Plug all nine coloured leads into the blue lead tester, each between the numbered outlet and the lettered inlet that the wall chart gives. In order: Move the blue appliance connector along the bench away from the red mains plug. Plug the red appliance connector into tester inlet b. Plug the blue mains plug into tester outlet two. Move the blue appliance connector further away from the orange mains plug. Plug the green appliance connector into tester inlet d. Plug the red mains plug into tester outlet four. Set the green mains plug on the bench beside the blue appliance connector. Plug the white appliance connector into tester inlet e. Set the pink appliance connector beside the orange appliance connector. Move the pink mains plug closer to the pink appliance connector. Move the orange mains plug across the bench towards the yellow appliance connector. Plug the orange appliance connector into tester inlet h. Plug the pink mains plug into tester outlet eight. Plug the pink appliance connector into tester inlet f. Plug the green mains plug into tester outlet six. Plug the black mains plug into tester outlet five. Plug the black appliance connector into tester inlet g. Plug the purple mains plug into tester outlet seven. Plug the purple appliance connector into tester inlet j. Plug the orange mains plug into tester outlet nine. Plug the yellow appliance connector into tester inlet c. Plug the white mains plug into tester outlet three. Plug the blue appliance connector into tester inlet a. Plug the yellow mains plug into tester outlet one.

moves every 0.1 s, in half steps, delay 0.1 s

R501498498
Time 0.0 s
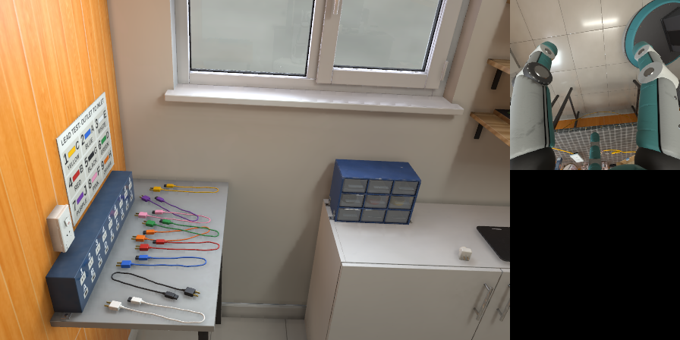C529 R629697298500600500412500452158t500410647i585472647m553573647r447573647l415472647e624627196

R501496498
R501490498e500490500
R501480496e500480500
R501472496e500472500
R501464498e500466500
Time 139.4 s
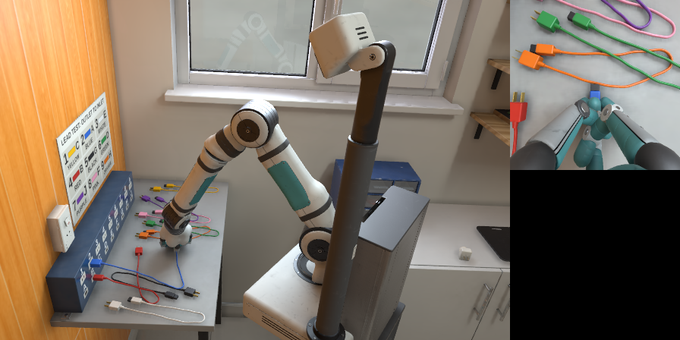C529 R443736535486584553574544449016t500524608i478509581m509512648r504492629l485495647e506599483

hold
Rm486486486l516508488
Rm486490489l515511489
Rm486491490
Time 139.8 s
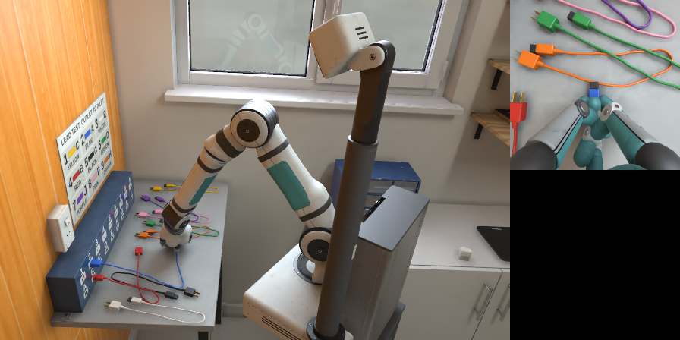C529 R443736535486584553574544449014t500524609i477509581m510507646r504492628l487492648e506599483

Rm486492491l516510490
hold
hold
R508480497
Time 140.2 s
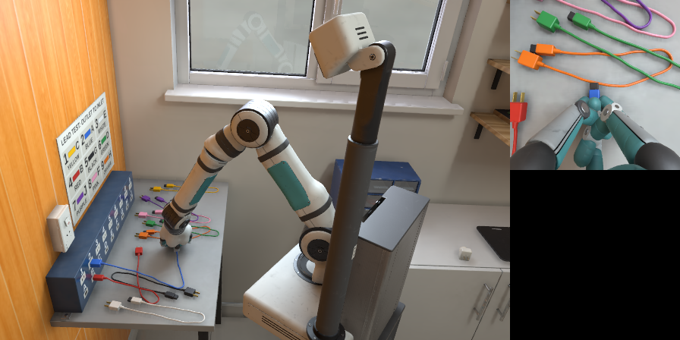C529 R443736535486584553574544449014t500524607i478509581m510508646r504493629l486494648e506599483

R517462494499504502500
R551460501497520507500
R586470512495538513500
R601482509493548517500
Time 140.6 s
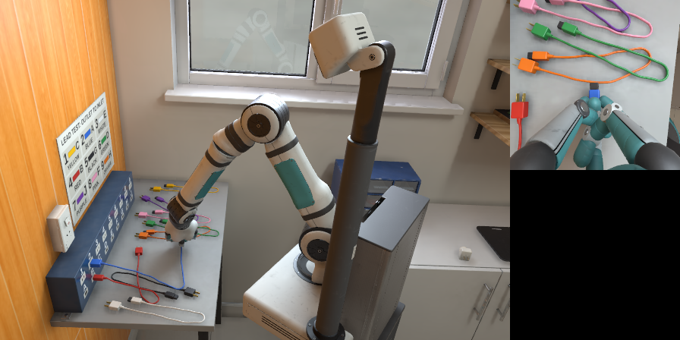C529 R451729534489584553566546441014t500524609i477509581m510508646r504492628l486494648e513595481

R601494499495550518500
R580510492497540514500
R552522492499524508500
R527526496499512502500
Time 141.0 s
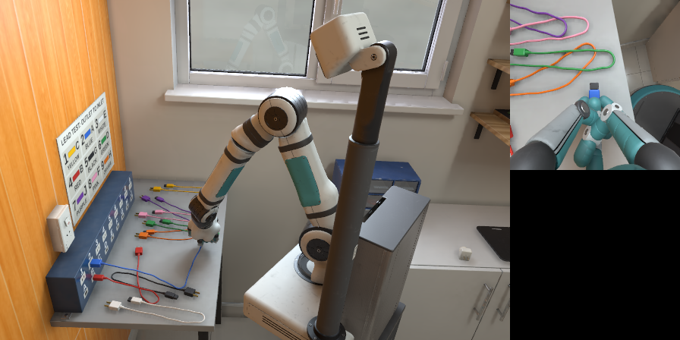C529 R470729534495585553538550422014t500524608i477509581m510508646r504493629l486494648e522590480

R511524498
R504518501
R502512501
hold
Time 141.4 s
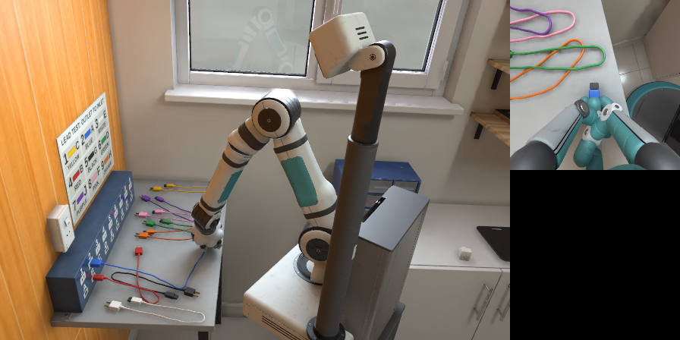C529 R472734534497585553535550421014t500524608i478509581m510508646r504492629l486494648e519591482

hold
R502498501
hold
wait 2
Rm506509500l490497500
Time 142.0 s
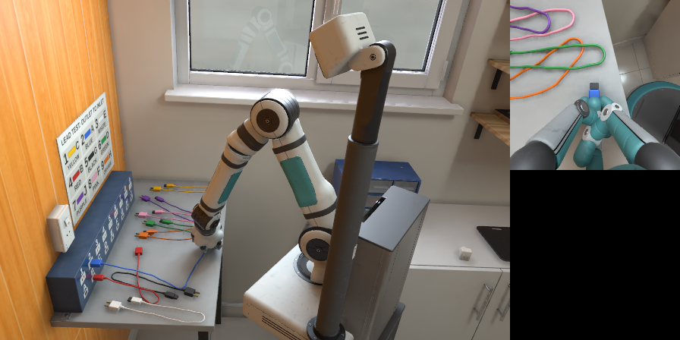C529 R472735534497585553536550421014t500524609i477509581m510508646r504492628l486494648e518592482

hold
Rm507508500l490496500
Rm507509500l490497500
Rm503506501l496500500
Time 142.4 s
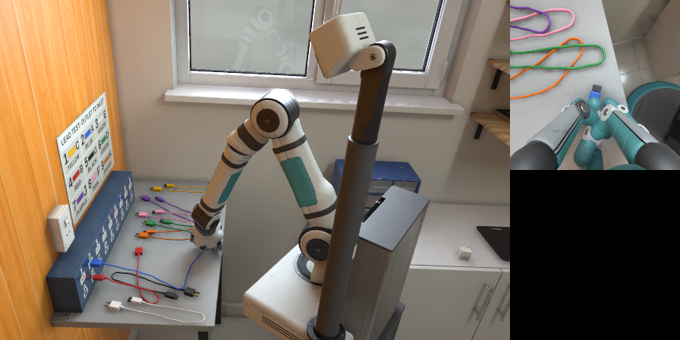C529 R472735533497585553536550421021t500524608i477509581m516516646r504493629l477491647e518592482

Rm500504501l499501500
Rm498501501
Rm497501501
Rm496502501
Rm495503501
Rm496504501
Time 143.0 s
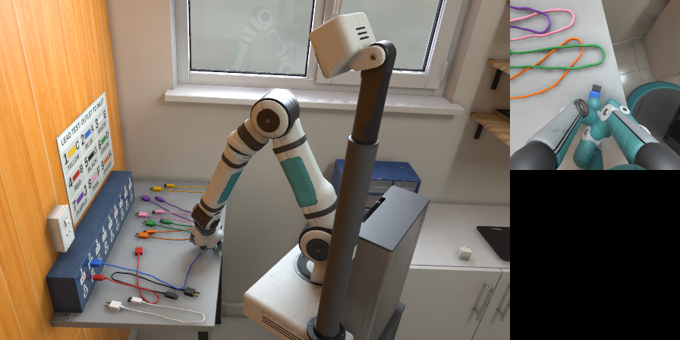C529 R472735533497585553536550421023t500524609i477509581m515520647r504492628l475491647e518592482

Rm498506500
R502496501m500507501
R501480496m503507501
R500460494499496502500m506505501
R492436503502478507500m504499500
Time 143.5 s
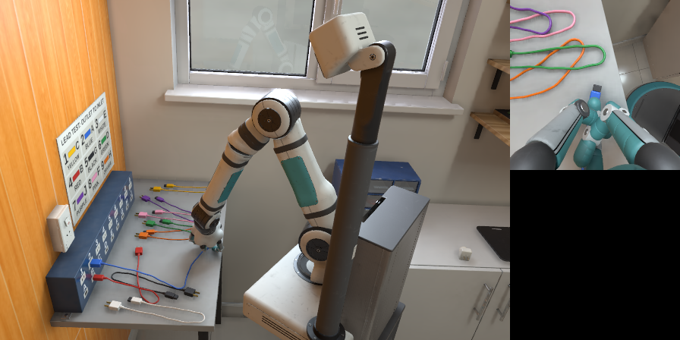C529 R472733533497585553536550421025t500524608i478509581m514525647r504492628l475491647e520591481

R482420519504460512500m500496500
R472418534506446511500m498496499
R461428545509436505500
R452448552511434500500
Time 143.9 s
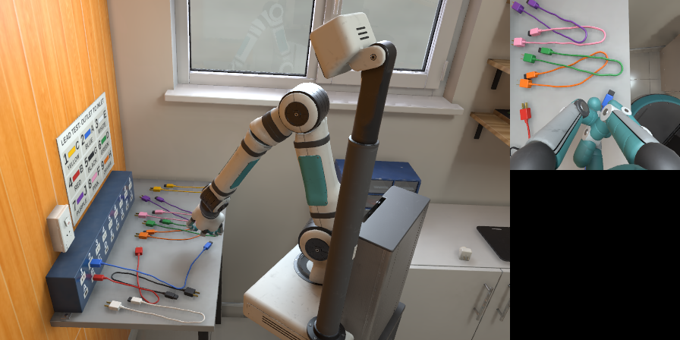C529 R467717537477583551552555435025t500524609i477509581m516523647r504492628l475491647e536585476

R445466558514434497500m500499500
R445484560515434495500
R447496559514436492500
R448502557514438492500
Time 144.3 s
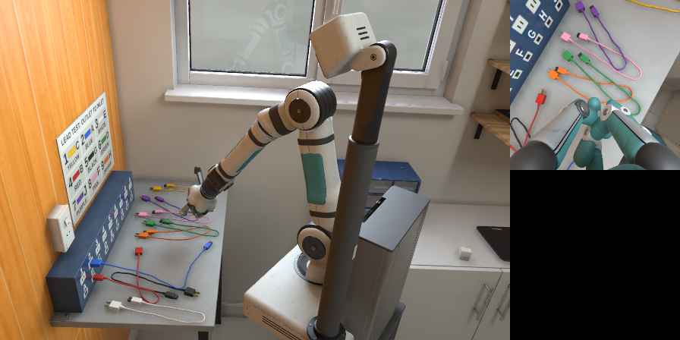C529 R454710549455579541578557474024t500524608i478509581m516522646r504492628l475491647e537585481

R446506556516440493500
R449524553516442493500
R455546545512442492500
R469552529507456494500
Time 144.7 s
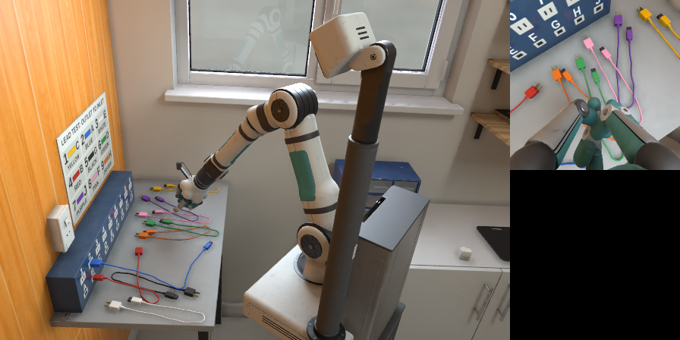C529 R442713561445579526584552518024t500524609i477509581m516522647r504492628l475491647e528591494

R484546513501474496500
R495528502501488498500
R500510500
hold
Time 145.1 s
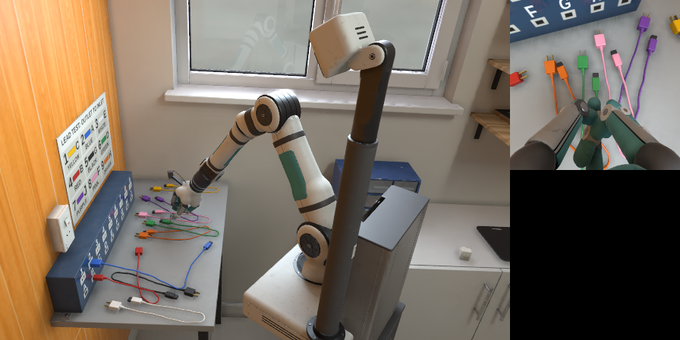C529 R437724564444581515579548539024t500524608i478509581m516522647r504492628l475491647e521598504

hold
Rm498497500l503501499
Rm496495500l506502500
hold
Rl504502500
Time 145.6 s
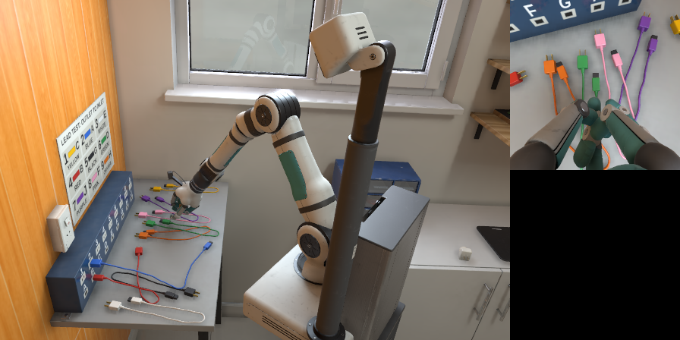C529 R437724564443581515579548539022t500524609i477509581m514520647r504492628l477492647e521599504

hold
hold
hold
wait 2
R490506503
